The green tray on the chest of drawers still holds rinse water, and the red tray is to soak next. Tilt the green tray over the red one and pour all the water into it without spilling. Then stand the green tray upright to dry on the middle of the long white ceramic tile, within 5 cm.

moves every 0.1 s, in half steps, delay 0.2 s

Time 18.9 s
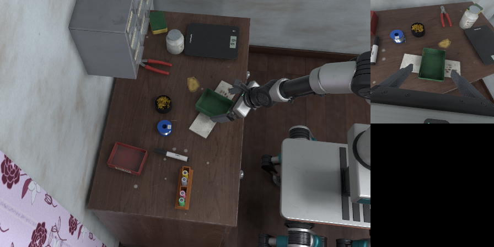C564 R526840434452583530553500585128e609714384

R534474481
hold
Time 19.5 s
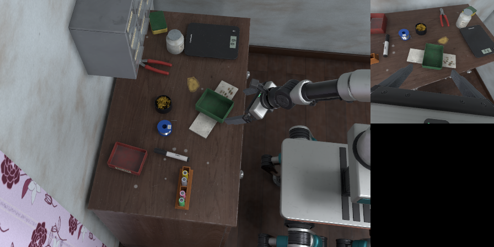C564 R537831427452583530553500585128e623709374

hold
hold
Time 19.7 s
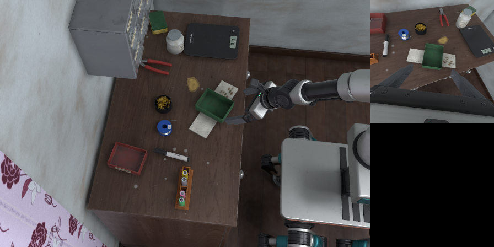C564 R537831427453583530554500584128e623709374

hold
hold
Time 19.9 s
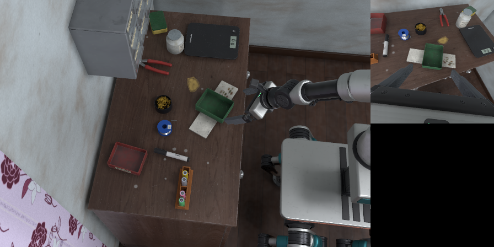C564 R537831427453583530554500584128e622709374

hold
hold
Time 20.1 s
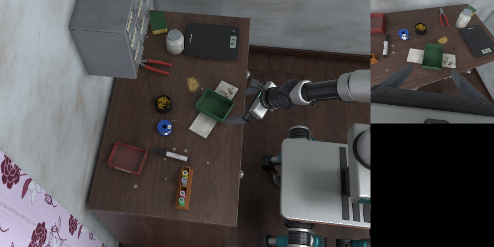C564 R537831427453583530554500584128e622709374

hold
hold
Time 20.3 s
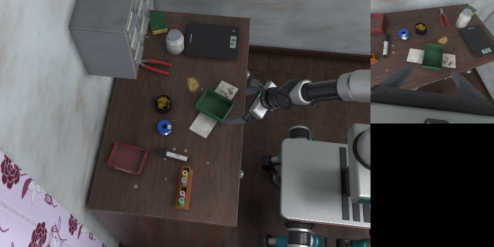C564 R537831427453583530554500584128e622709374

hold
hold
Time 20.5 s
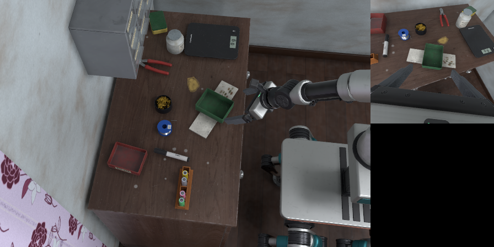C564 R537831427453583530554500584128e622709374

hold
hold
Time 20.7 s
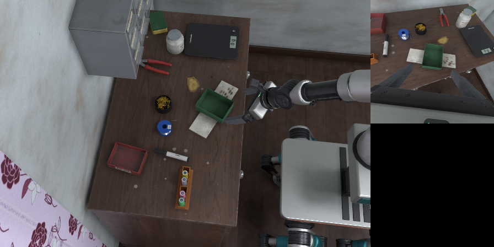C564 R537831427453583530554500584128e622709374

hold
hold
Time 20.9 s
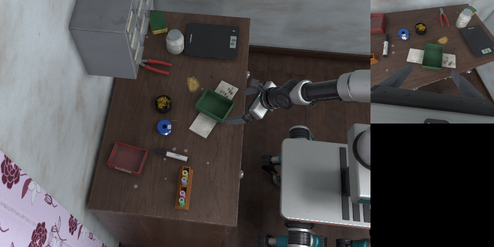C564 R537831427453583530554500584128e622709374

done
